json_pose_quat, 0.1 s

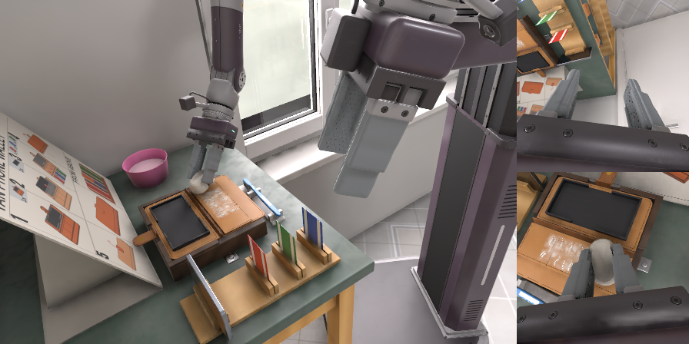R 507 72 80, 37 59 -72, 85 -52 1, 27. L 293 441 323, 33 0 -94, -1 100 0, 59. Base. Camera 359 706 499, 3 -83 -56, -99 4 -12
{"right": {"position": [0.507, 0.072, 0.080], "rotation": [0.182, -0.807, -0.455, -0.329], "gripper": 0.027}, "left": {"position": [0.293, 0.441, 0.323], "rotation": [0.166, -0.003, 0.986, -0.001], "gripper": 0.059}, "base": [0.000, 0.000, 0.000]}

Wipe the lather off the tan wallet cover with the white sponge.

{"right": {"position": [0.506, 0.075, 0.068], "rotation": [0.183, -0.807, -0.454, -0.329], "gripper": 0.026}, "left": {"position": [0.293, 0.440, 0.323]}}
